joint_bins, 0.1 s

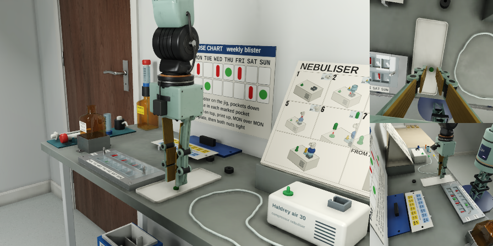R joints -15 48 126 4 6 11, 618 158 47, 0 1 -100, 0 -100 -1, 29. Torso joints 219. Camera 49 -508 408, 65 72 -24, 74 -67 0

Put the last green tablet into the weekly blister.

128 128 128 128 128 128 42 128
